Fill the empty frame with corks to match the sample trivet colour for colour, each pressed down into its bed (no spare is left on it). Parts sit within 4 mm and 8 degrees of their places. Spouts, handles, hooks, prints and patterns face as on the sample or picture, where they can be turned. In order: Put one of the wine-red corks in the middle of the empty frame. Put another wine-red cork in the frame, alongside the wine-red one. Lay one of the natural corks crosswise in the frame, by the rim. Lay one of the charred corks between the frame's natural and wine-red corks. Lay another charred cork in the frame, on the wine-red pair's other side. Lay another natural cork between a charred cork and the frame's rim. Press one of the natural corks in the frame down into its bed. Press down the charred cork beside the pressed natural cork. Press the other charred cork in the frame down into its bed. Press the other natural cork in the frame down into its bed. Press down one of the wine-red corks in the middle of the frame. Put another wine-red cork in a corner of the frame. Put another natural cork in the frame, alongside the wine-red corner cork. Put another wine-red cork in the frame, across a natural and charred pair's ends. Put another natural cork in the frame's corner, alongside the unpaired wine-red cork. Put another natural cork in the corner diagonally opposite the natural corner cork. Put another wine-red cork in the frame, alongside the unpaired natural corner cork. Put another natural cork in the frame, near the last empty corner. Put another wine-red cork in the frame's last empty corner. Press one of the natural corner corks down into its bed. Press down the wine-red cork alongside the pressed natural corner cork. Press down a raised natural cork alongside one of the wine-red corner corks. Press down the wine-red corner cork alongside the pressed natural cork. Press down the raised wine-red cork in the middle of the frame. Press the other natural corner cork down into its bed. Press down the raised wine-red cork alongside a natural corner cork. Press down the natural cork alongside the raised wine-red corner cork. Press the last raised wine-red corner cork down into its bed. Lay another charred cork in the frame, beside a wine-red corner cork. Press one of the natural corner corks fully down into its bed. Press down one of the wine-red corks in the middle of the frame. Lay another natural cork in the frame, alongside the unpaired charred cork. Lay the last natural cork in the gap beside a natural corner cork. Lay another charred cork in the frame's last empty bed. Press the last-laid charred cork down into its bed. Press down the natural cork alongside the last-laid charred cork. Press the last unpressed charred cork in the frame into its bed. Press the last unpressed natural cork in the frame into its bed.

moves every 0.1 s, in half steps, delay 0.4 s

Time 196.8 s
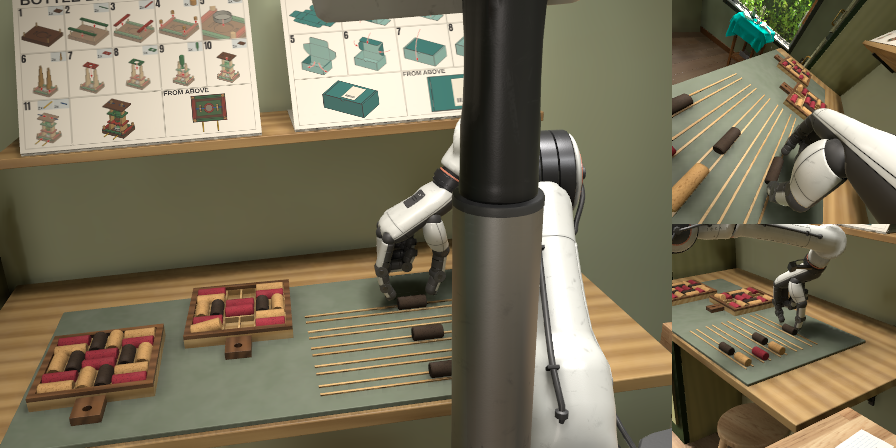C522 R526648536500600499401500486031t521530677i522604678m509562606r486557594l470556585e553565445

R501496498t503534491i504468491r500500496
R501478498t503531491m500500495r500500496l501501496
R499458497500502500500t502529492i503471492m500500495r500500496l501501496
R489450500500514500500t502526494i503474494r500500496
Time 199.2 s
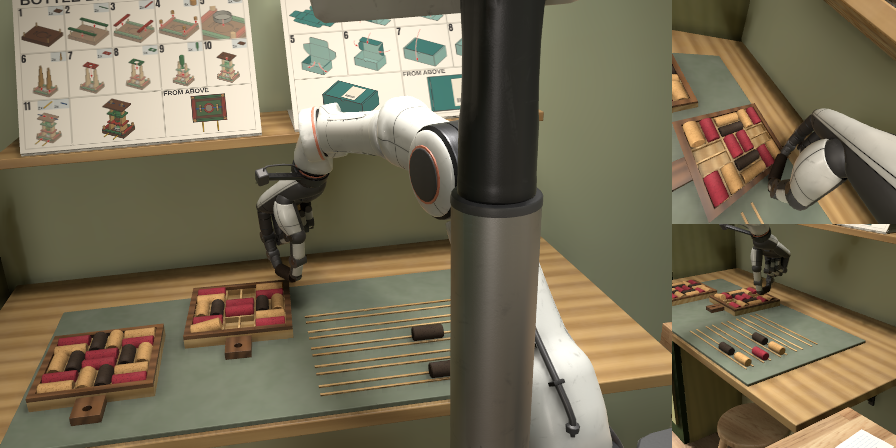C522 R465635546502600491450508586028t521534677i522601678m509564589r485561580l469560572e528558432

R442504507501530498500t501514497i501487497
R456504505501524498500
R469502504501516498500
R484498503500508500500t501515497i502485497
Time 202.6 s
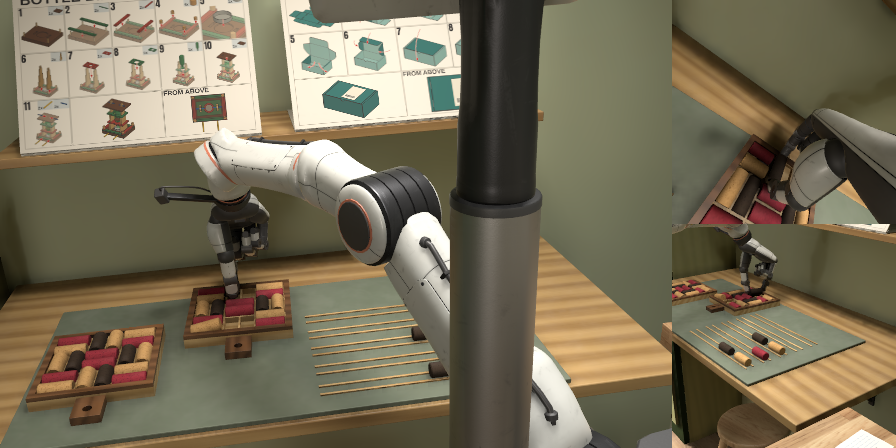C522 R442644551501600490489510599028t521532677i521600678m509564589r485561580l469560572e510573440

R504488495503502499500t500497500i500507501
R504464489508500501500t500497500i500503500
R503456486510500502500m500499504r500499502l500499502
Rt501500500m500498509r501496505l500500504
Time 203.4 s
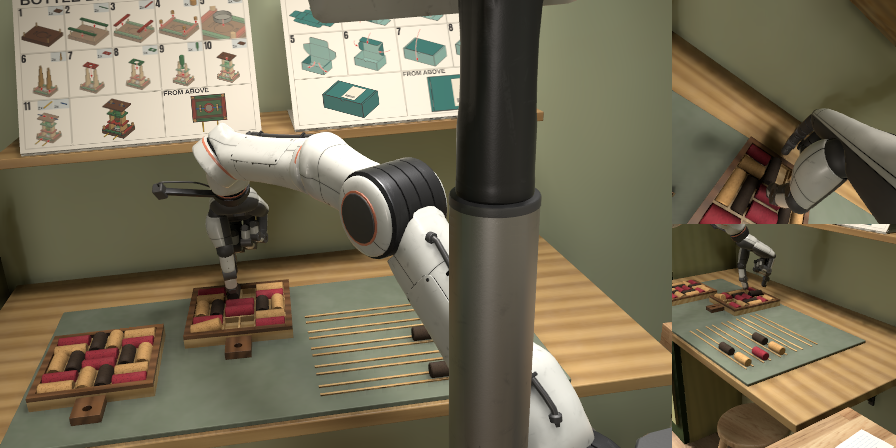C522 R442638549500600496490504599037t521525677i521606678m509563591r486560581l469559573e512568436

R503496497500498500500t500499500i500502500m500501502l501500503
R502494494498486499500r500500503
R499490491499474497500m500500501r500500503
R497490486497468497500r500500503
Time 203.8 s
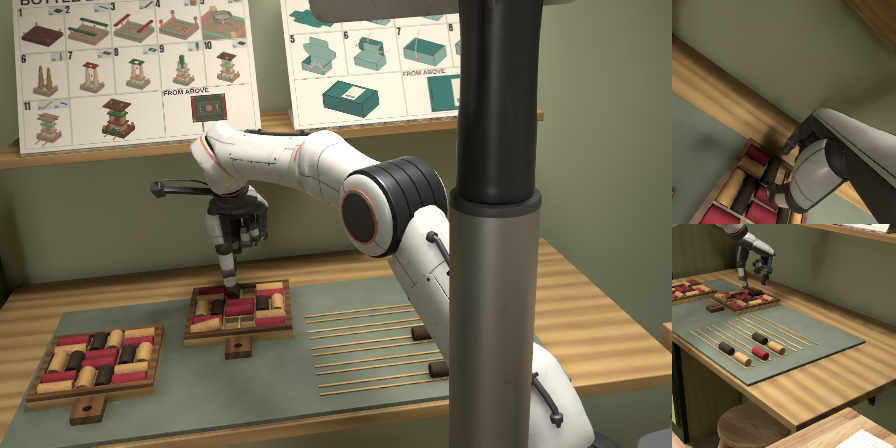C522 R442639550501600495490505599036t521526677i521606678m509561603r487558587l469556581e512569437

R495490479497464497500r500500503
R494492475497462497500
R494494470497462497500
R494494470496464499500
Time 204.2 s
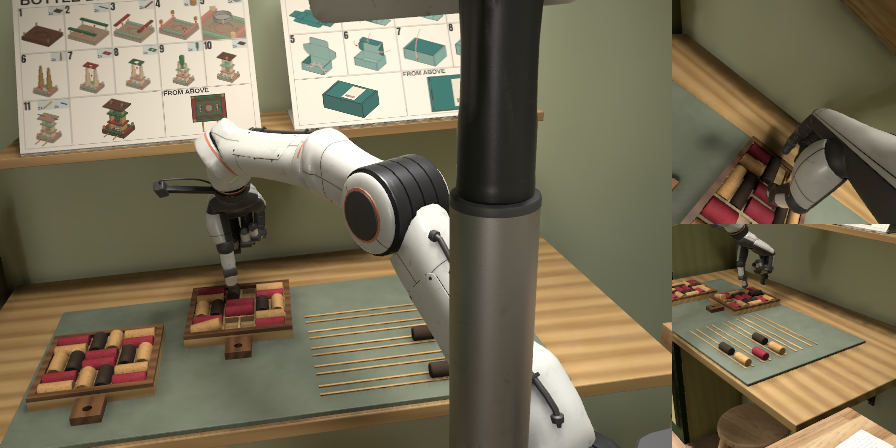C522 R442638549502600495480506598038t521526677i521608678m509562605r486557591l470556584e513568436

R494494470494464498500
R492496469495464496500
R491498471495464496500
R492498469495464496500
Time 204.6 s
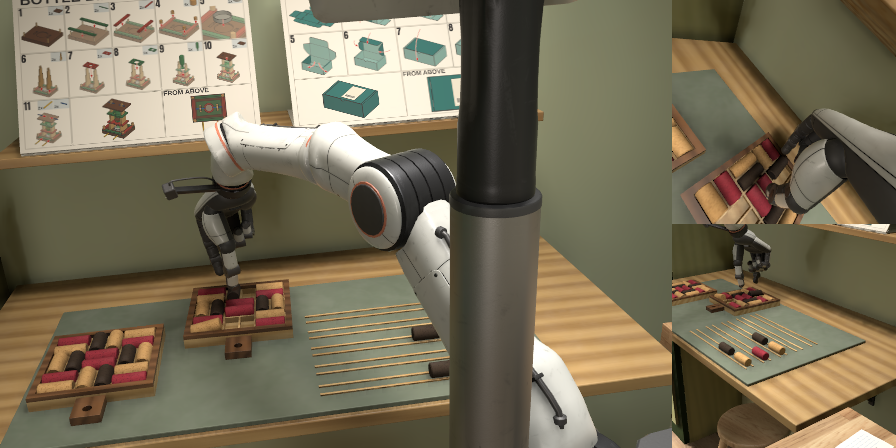C522 R440637543508599494451509586038t521525677i521608678m509561605r486557594l470556584e515566435

R492498469494464498500
R492498469496464499500
R494498470497464497500
R494500468495464496500
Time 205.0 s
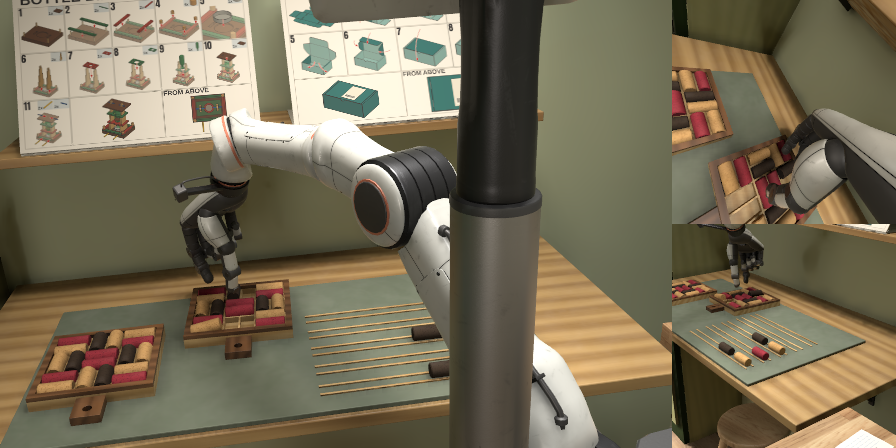C522 R438636537513599494429514569038t521525677i521608678m509561605r486557594l470556584e515566436

R492502469495464496500
R492504469495464496500
R492504469495464496500
R494504470495464496500
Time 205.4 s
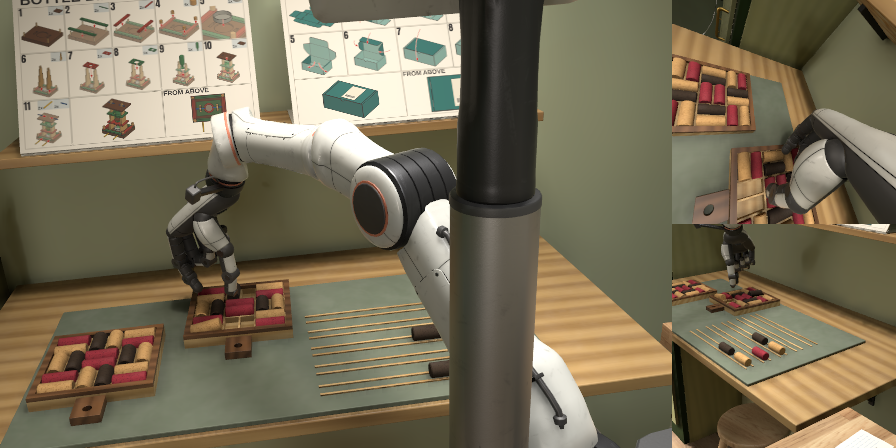C522 R436636530518598496413517546038t521525677i521608678m509561605r486557594l470556584e514567436

R494504470495464496500
R495506473495466496500
R496506475495470496500
R499506480495478496500
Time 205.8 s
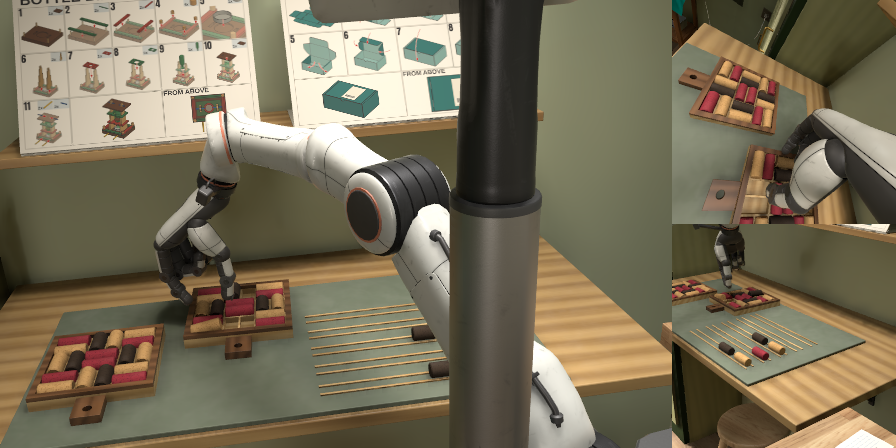C522 R434637524521598499404521520038t521525677i521608678m509561605r486557594l470556584e512570438

R498506487496484499500
R501518492498492499500
R501530496
R503530499
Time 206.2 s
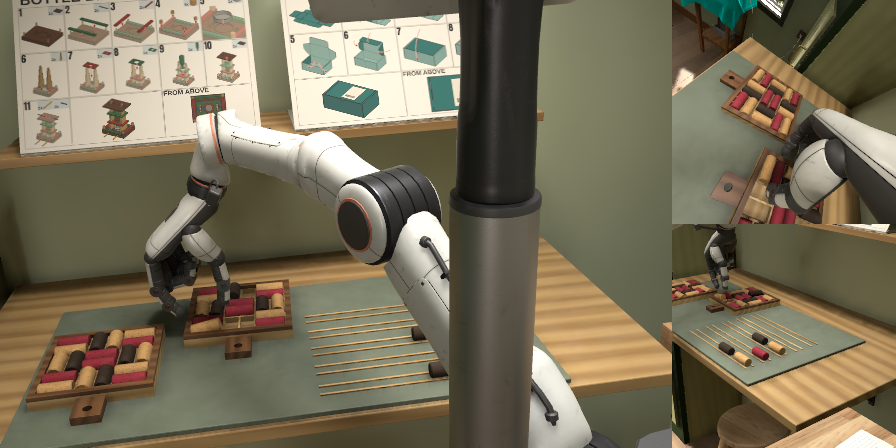C522 R432639519524597502403524497038t521525677i521608678m509561605r486557594l470556584e510573440

R503522499
hold
R503500497
hold
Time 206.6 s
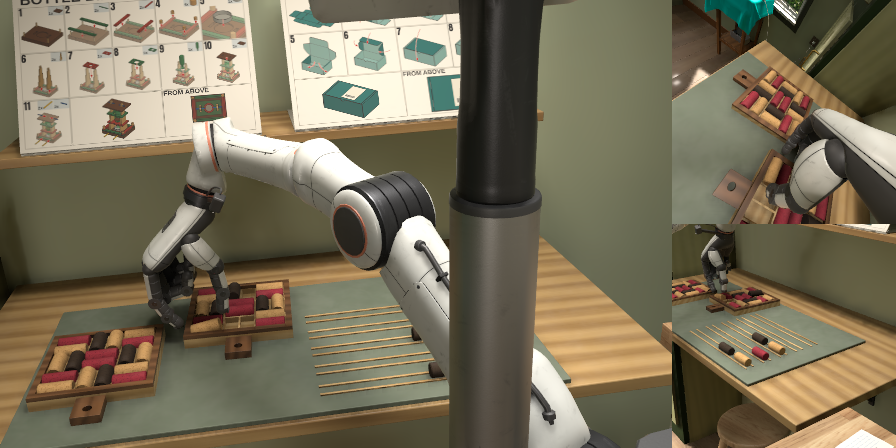C522 R432644517525597503404525490038t521525677i521608678m509561605r486557594l470556584e509575441

R503498499
Rt500504500i500498500
Rt500505499i500497500
Rt501516497i502487498m500500497r500500497l500500498
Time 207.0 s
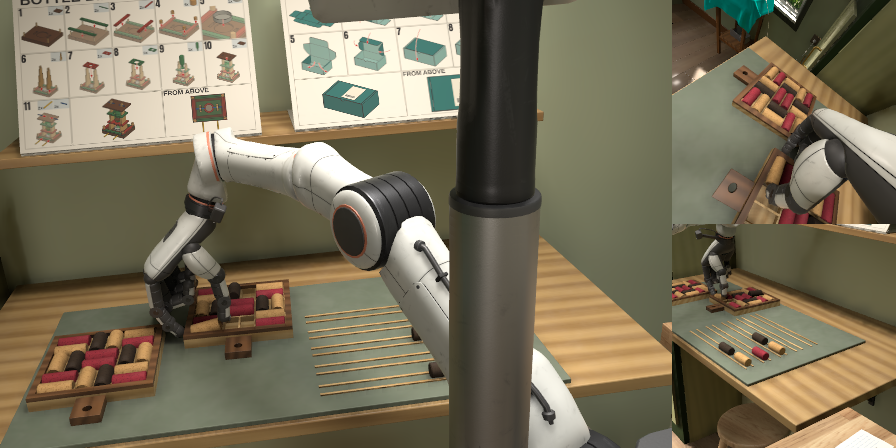C522 R432646517525597503404525490038t521525677i521608678m509561605r486557594l470556584e509574441

Rt502526494i503476495m500499495r500500496l501500496
Rt502530494i503472494r500500496
Rt502527494i503474494m500500495r500500496l501501496
Rt502526495i503475495m500500495r500500496l501501497
Rt501524495i502478496r500500496l501501497
Rt501522496i501480496m500500496r500501496l500501497
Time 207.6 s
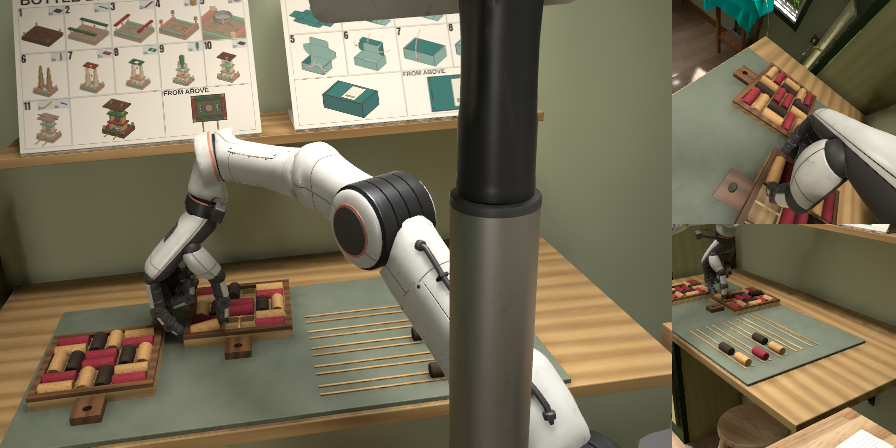C522 R432646517525597503404525490034t522528676i522606678m509561602r486557591l470556581e509574441

Rt501520497i501482497m500500496r500501496l500501497
Rt502518497i502483497m500500496r499501496l500501497
Rt501513498i501488498m500500498
R503496499t500505499i500496499m500500501r500500501l500500501
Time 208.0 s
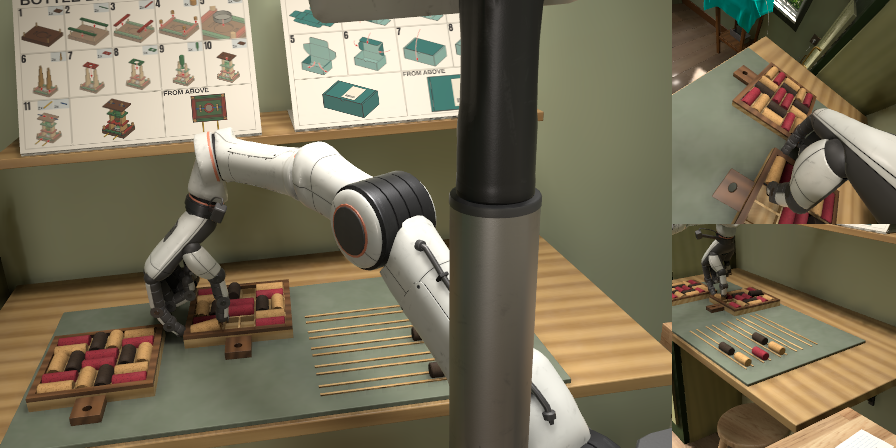C522 R432646517525597503404525490034t521528676i522605678m509561596r486557586l470557577e509574441

Rt500499500i500501500m500500503r501500503
R503492499t500499500i500501500
R503488499t500499500i500501500m500500501r500500501
R503480499
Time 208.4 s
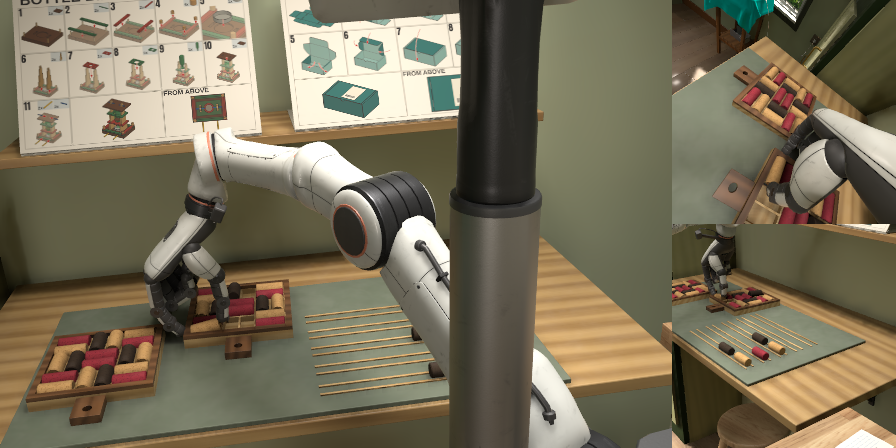C522 R432646517525597503404525490034t521528677i521606678m509561592r486558582l470558574e509574441

R503474499
R503480499t500499500i500499500m500500504r500499503l500499502
Rm500500507r500498504
Ri501500500m500501508r500498504l500499502
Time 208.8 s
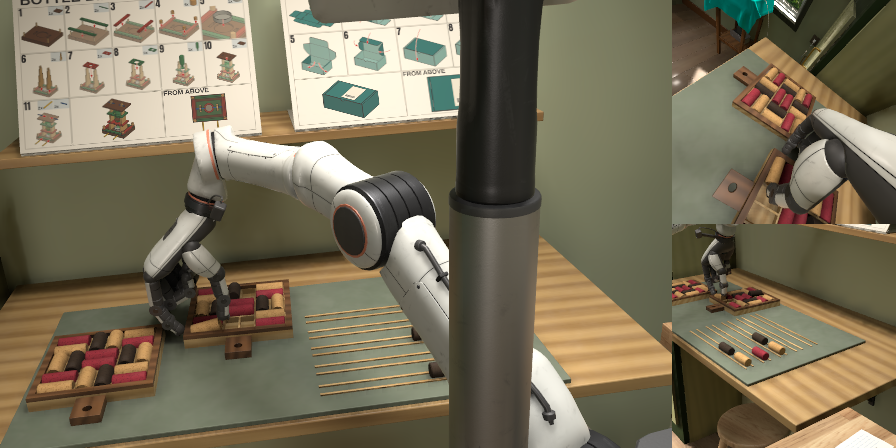C522 R432645517525597503404525490037t521526677i521608678m509561595r487558585l469558576e509574441

Rm500501506r499500503l500500502
R503496499t500504500i500498500m499501504r499501506l501498507
R503492497501500504500t500509500i500492500
R505490498499500508500t500513500i500489500m500500501
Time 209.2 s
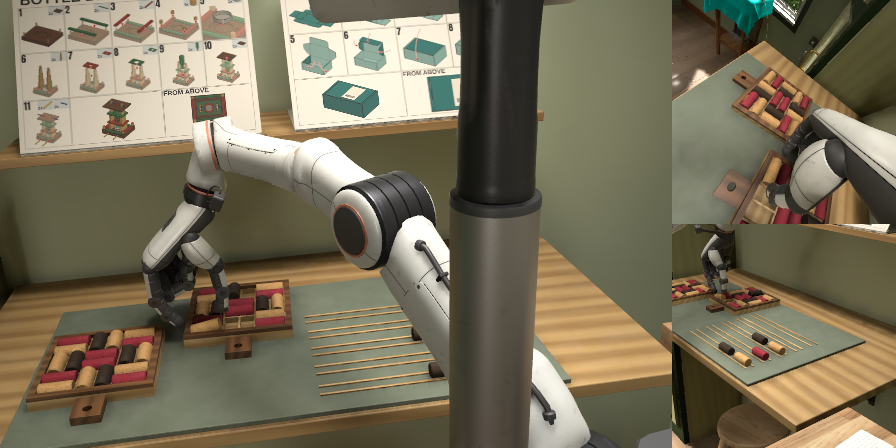C522 R432642517525597503404525490037t521525677i521607678m509561600r487556588l469557578e509574441

R507490498498500510500t500512500i500489500
R508494501498500510500t500511500i500489500
R508494501498500510500t500510500i500490500
R509494499498500510500t500510500i501489500
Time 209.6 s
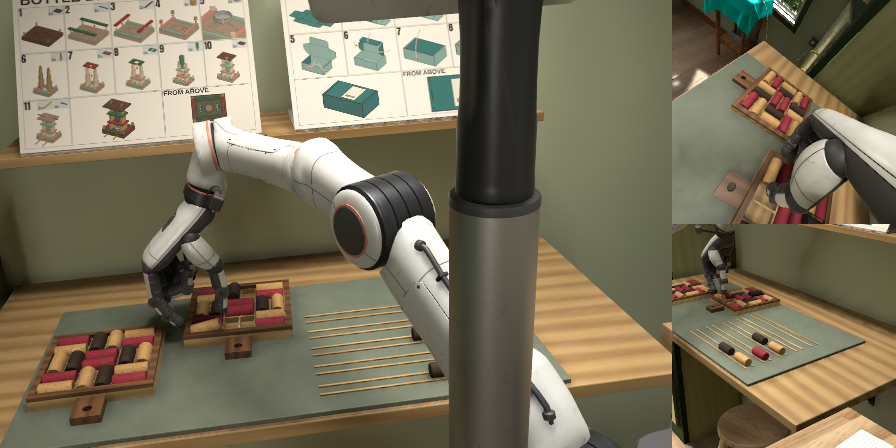C522 R432641517524597503403524490033t521529677i521605678m509562605r486557593l470555584e509574440

R509494499498500510500t500502499i500497499r500500499
R509492499501500509500t501514496i502485496m500500497r500501497l500501497
R509494499499500508500t500502500i500497500m500500501r500500499l500501500
R509492499498500510500t500500501i500501501r500500501l500500501
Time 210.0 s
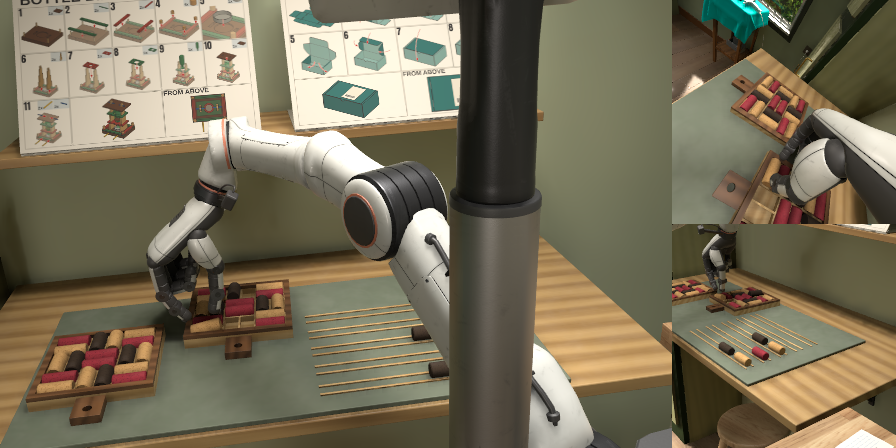C522 R432640517516599501402516490009t521545677i522590678m509562605r486557594l470555585e513570439

R509494499498500510500i499505502m500500502
R508494501498500510500t501513496i502487496m500500497r500500498l500500498
R506500500498500510500t500500501i500500501m499500500r500500499l501500500
R507502498499500508500t500505499i500498499m499500500l501500500
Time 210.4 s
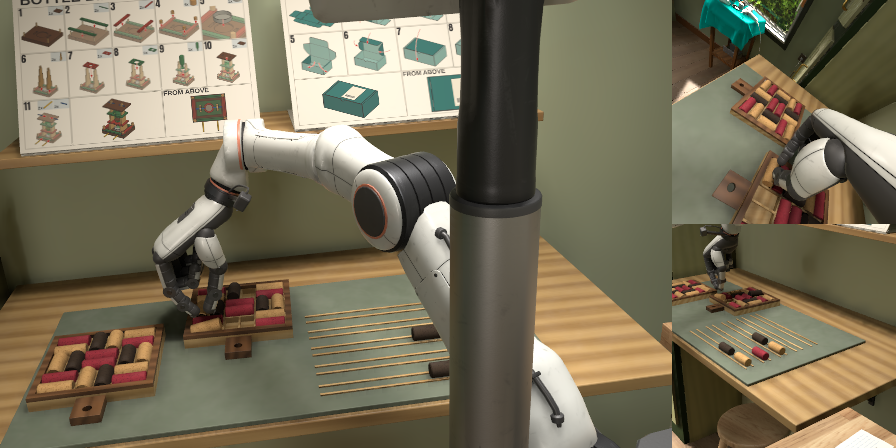C522 R433639517510599501401510490000t522555674i523578676m509562604r486557592l470556583e515568438

R503508497501500504500t500505499i500497499m500500495r500500496l501501496
R503514499t499496501i499503501m500500501r500500501l500500501
R507516498m500500502
R513512500m500500503l500500503
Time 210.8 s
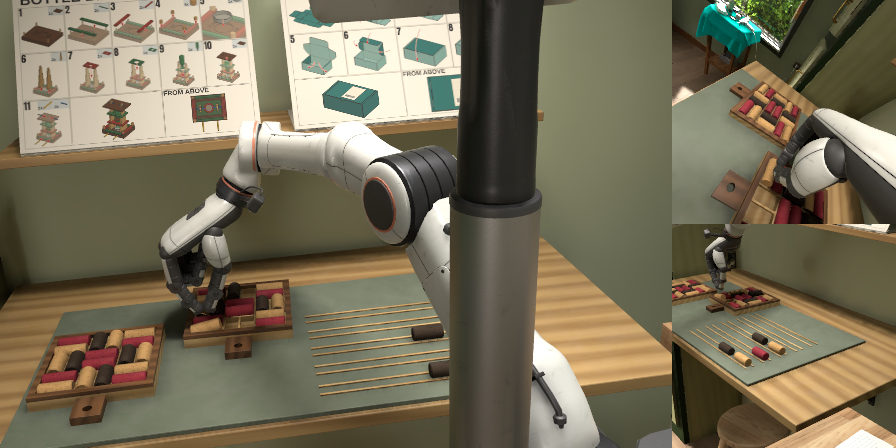C522 R434639518502600500401502490000t522557675i524576676m509562604r486557592l470556583e518566438

R513512500t500496501m500500501l500500501
R510518502t500494501
R504528499t500492502
R498536499t499490502
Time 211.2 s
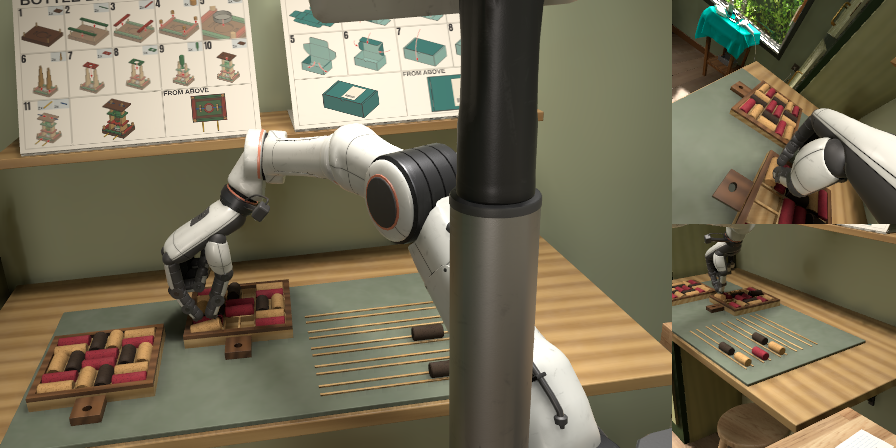C522 R434642517500600500401500490000t521555676i523580678m509562605r486557593l470556584e519565437

R498538499t499489503
R500534500t499489503
R500508500t499488504
R501484498t499488504
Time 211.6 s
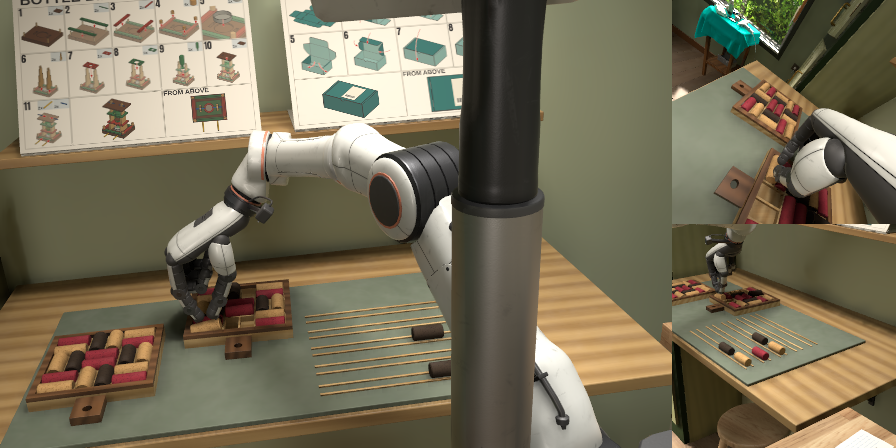C522 R435642518500600501401500490000t522557675i523582678m509562606r486557594l470556585e519565437

R503480499t499488504
Rt499496501
Rt500505499
Rt501507498
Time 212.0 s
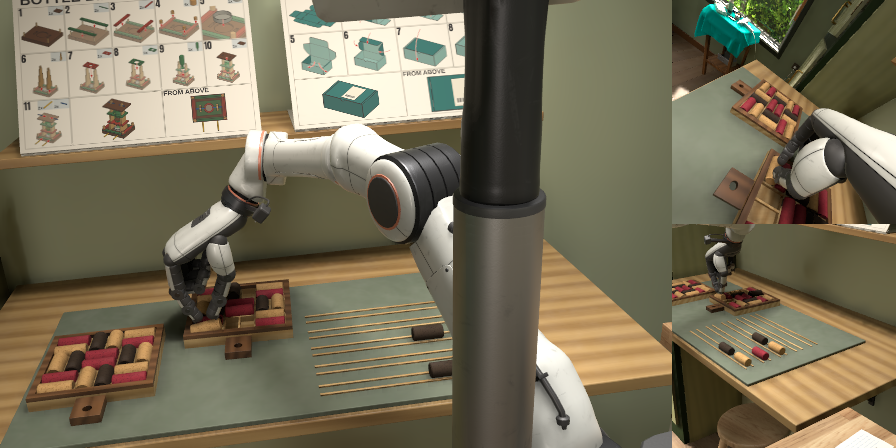C522 R434642518501600501401501490000t522554675i523582678m509562606r486557594l470556585e519566438

R501496498t501506498
R494498498
R491502497
R492510497
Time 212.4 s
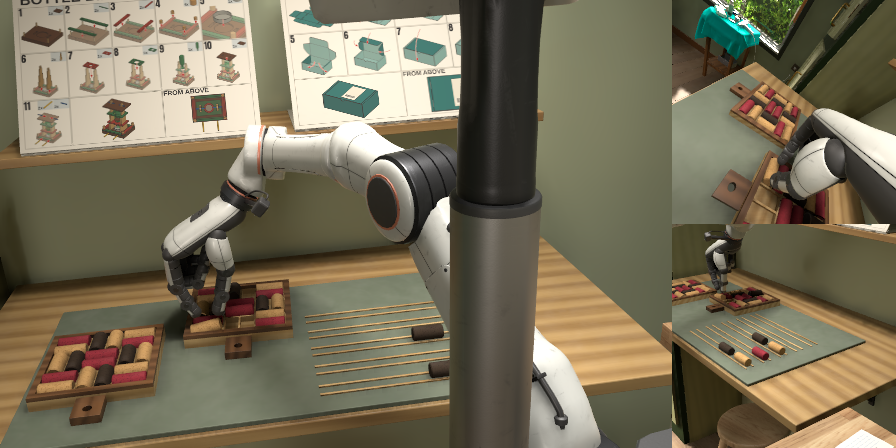C522 R434640518501600500401501490004t521546678i522582678m509562606r486557594l470556585e519565437

R499512497
R503508499
hold
R503500499
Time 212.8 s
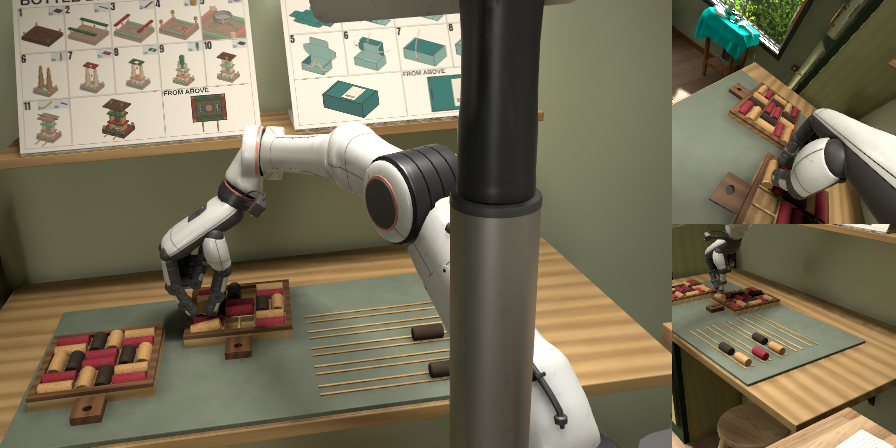C522 R433640517501600500401501490000t522551676i522582678m509562606r486557594l470556585e518566438

hold
Rt499499501
R507502498499500502500
R511504500
R515506501
R515506501
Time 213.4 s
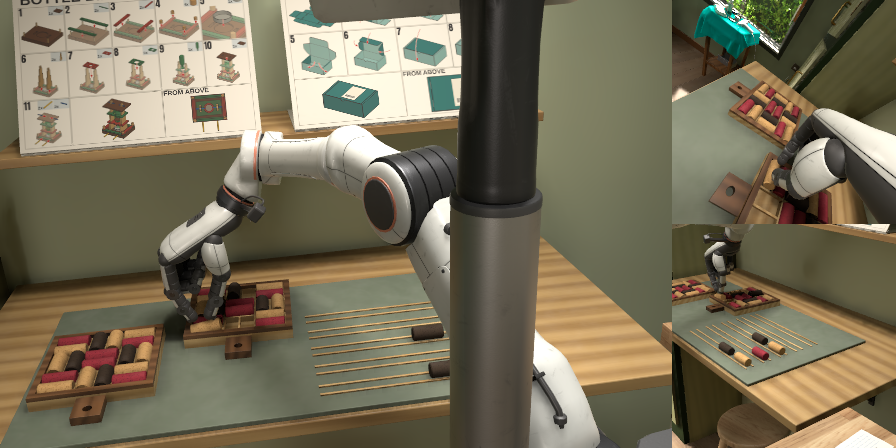C522 R433642517501600500401501490000t522551676i522582678m509562606r486557594l470556585e518566438

Rt499494501
Rt499492502
Rt499492502
Rt499491502
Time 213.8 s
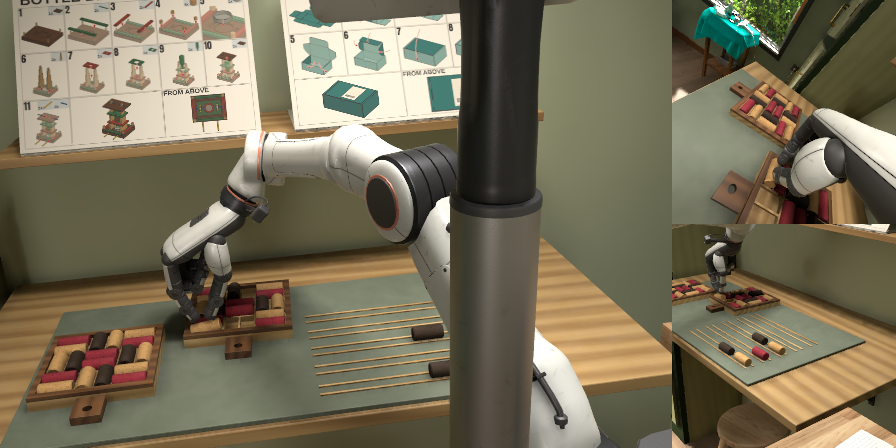C522 R434642517500600500401500490000t522556676i522582678m509562606r486557594l470556585e519565437

hold
Rt498491502
hold
hold
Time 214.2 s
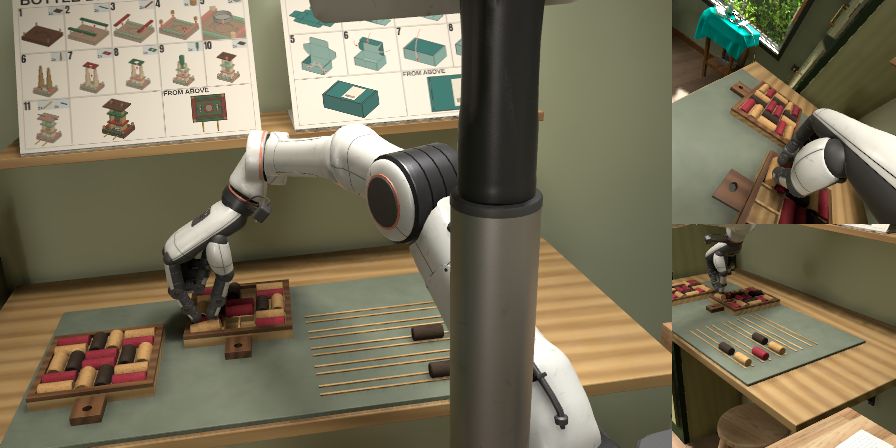C522 R434642517500600500401500490000t522554676i522582678m509562606r486557594l470556585e519565438

R511504500
R515504501
R513502500
Rt500502499
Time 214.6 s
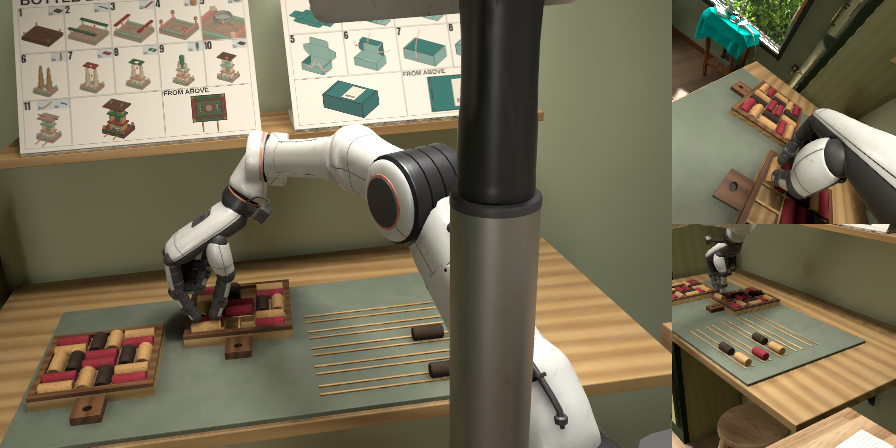C522 R434642517500600500401500490001t521550677i522582678m509562606r486557594l470556585e519566438

Rt501504499
Rt501505499
hold
R499492497
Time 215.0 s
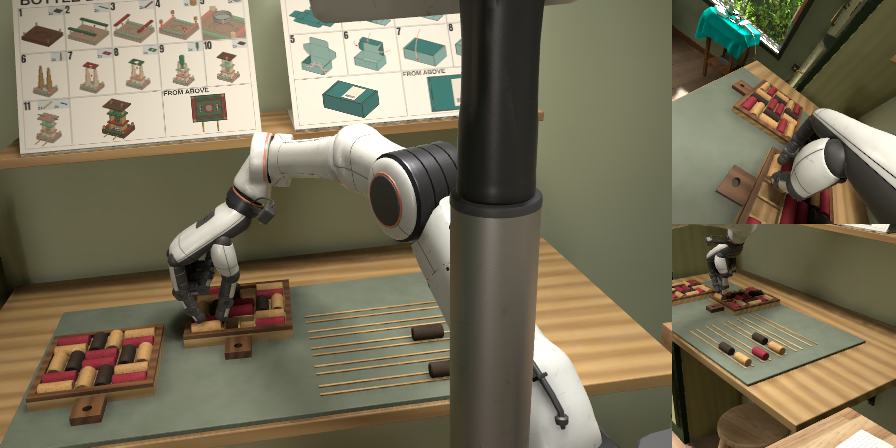C522 R436643518500600500401500490005t520545678i522582678m509562606r486557594l470556585e520565437

R494488498
R494494498
R498506499
R501522498
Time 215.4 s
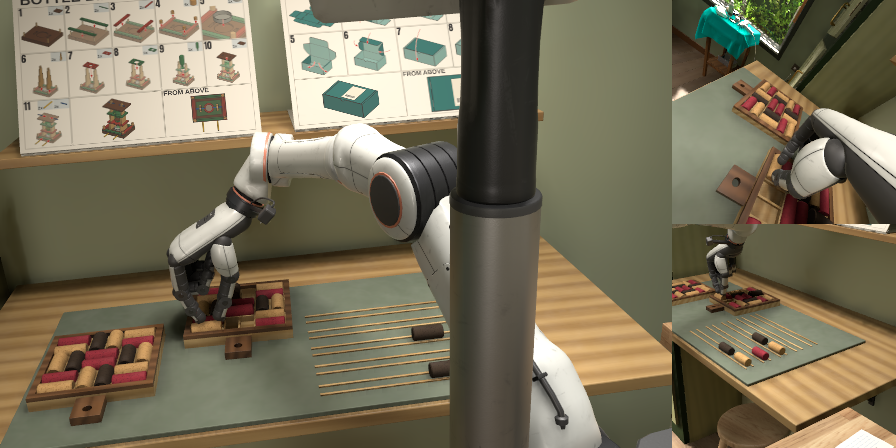C522 R436642518500600500401500490000t521550677i522582678m509562606r486557594l470556585e520565437

R501532498
R503530499
R502520501
R502496501
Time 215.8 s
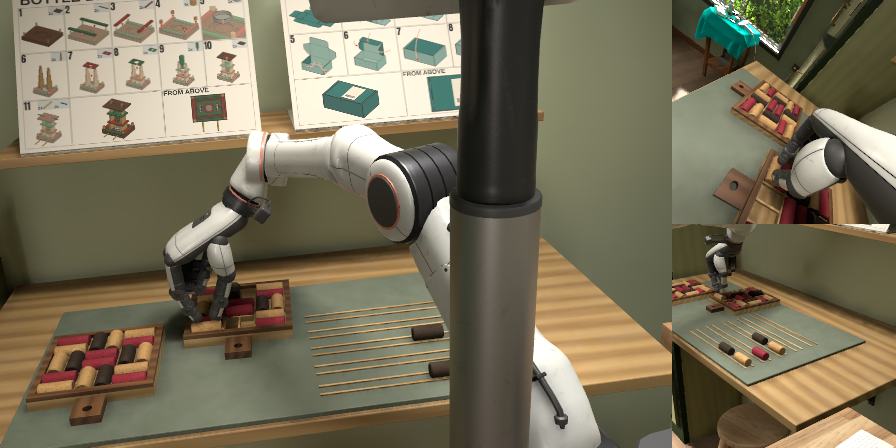C522 R435643518500600500401500490000t521551677i522582678m509562606r486557594l470556585e519565438

R502470501
R503466499
R503480497
hold
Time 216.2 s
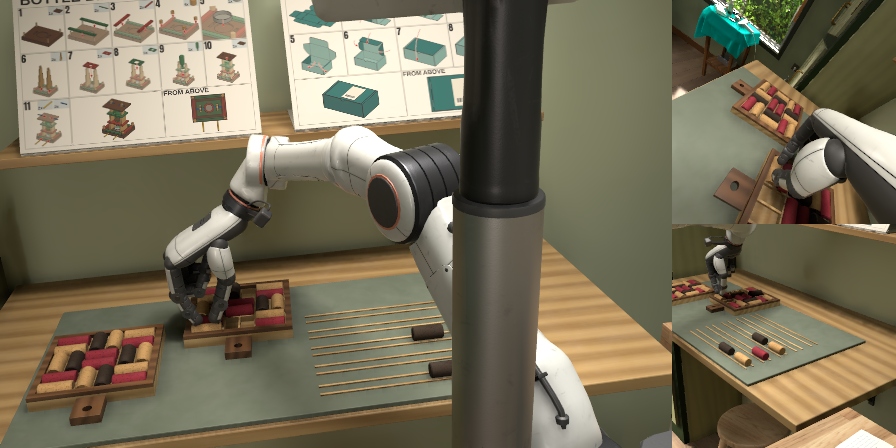C522 R434644517500600500401500490000t521551677i523582678m509562606r486557594l470556585e519566438

hold
R522494521502500501500
R541492545
R551496554502500501500
R547502551
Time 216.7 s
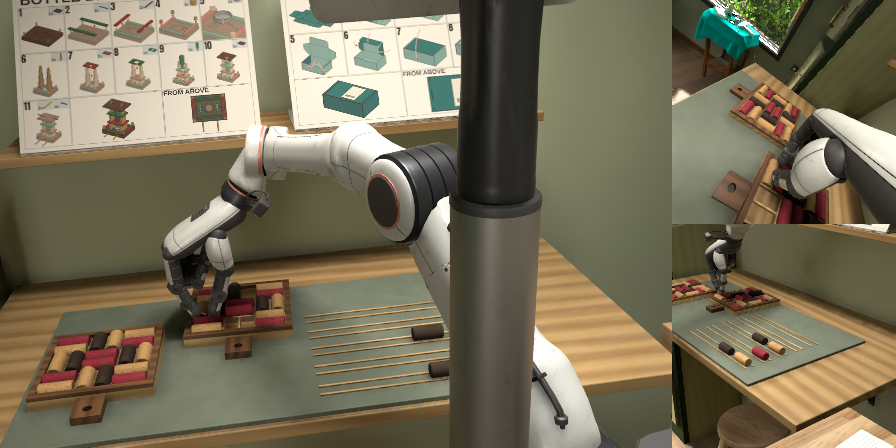C522 R434640518500600500401500490000t521551677i522582678m509562606r486557594l470556585e519565437

R540502542503500499500
R530506530
R516516514502500501500
R507526505
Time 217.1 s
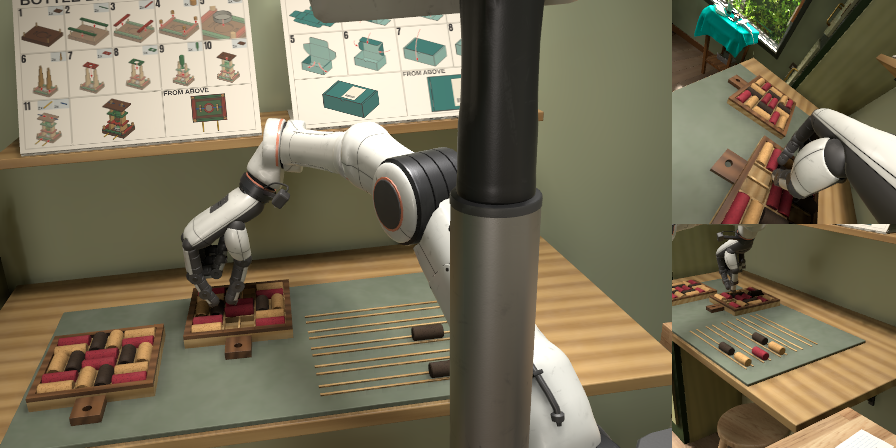C522 R442639527500600501401500489000t521551677i522582678m509562606r486557594l470556585e521568441

R503530499
R501528498
R501526498
R501520498
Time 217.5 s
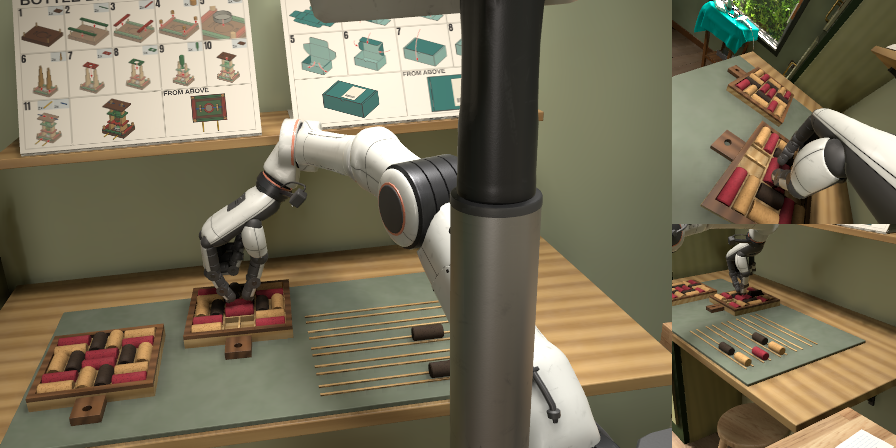C522 R447643533499600502401500490000t521551677i522582678m509562606r486557594l470556585e523571446

R501496498
R503472499
R503466499
hold
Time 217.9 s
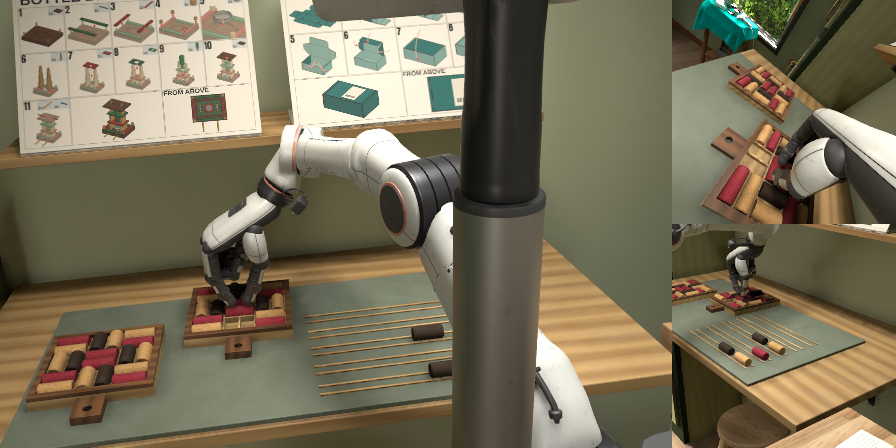C522 R447644533499600503401500490000t521551677i523582678m509562606r486557594l470556585e523571446

hold
hold
R519492494t500497500i500503500
R540486489t500492500i499509500
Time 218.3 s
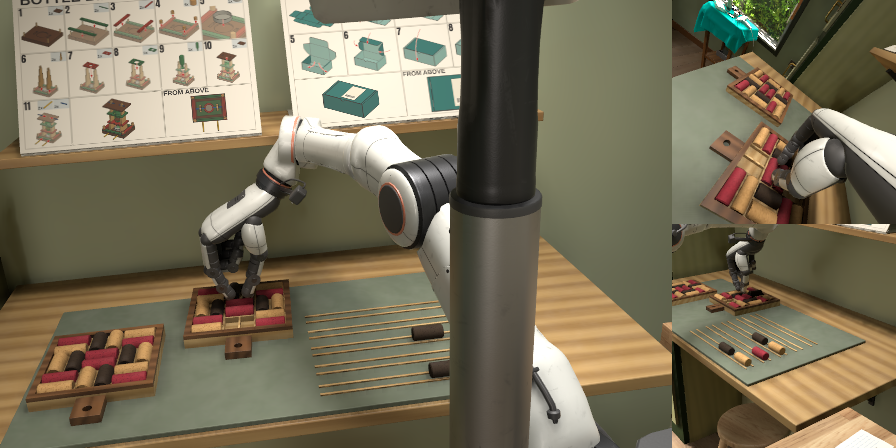C522 R447639533500600502401500490000t521551677i522582678m509562606r486557594l470556585e523571445

R562486486t500486500i499514500
R576492483t500483500i499517500
R590496481498498499500t500482500i499518500
R599496480t500486500i499514500
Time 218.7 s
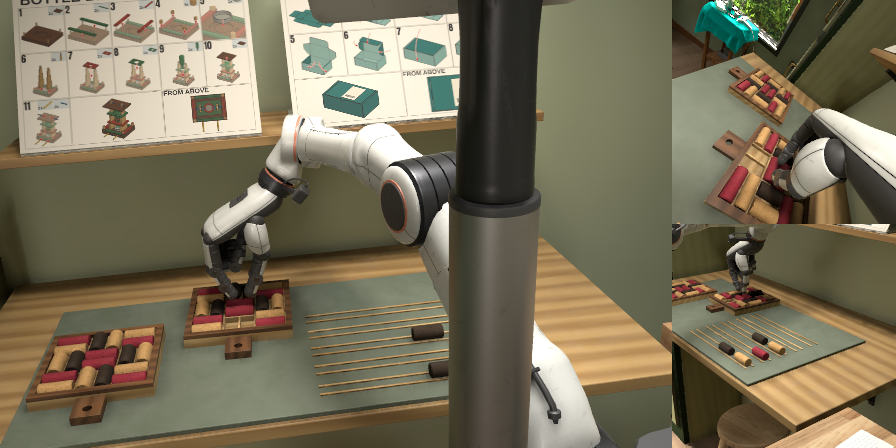C522 R450639532500600502401500490002t521549677i523583678m509562606r486557594l470556585e523570445

R601498479
R604498478496498499500i500503500
R604498478
R603500480
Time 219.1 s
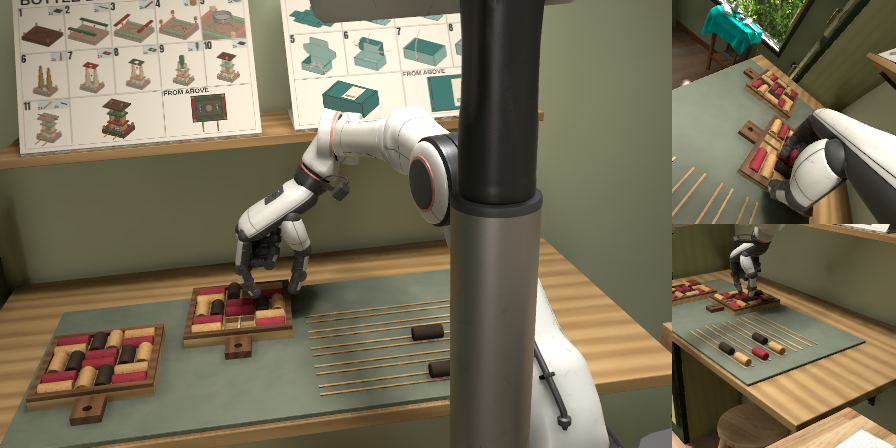C522 R467638529499600503401499489032t521529677i521604678m509562606r486557594l470556585e531562439

R601500479
R601498479497498497500
R602498477
R601500479
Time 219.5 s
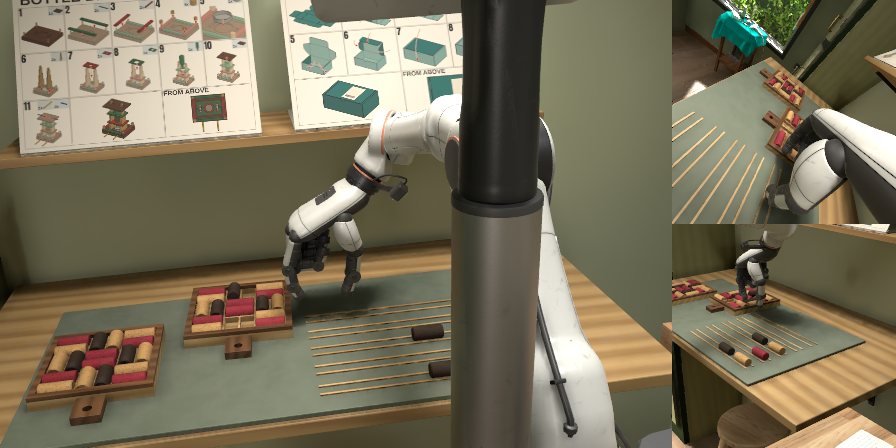C522 R489638524498600502401499488040t521524677i521609678m509562606r486557594l470556585e540556432

R601500479497498497500
R601498479
R601500479
R602504477
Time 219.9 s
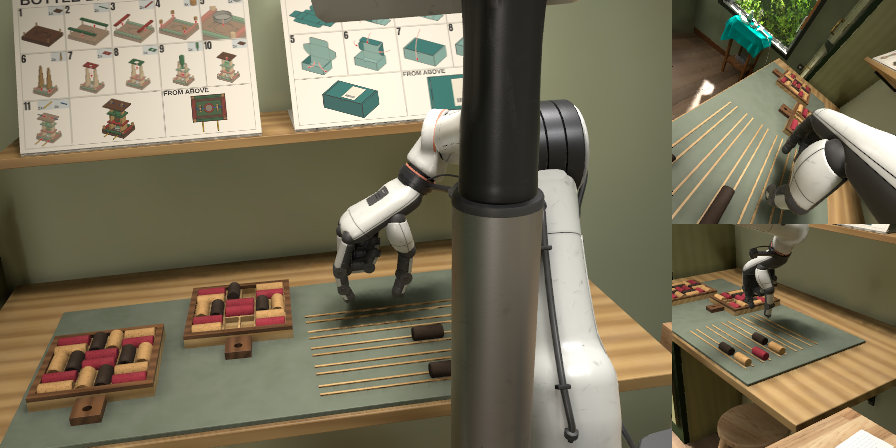C522 R513638519499600502401499487040t521524677i521609678m509562606r486557594l470556585e549551426

R595508479496498499500
R583510483
R564512487
R544510490
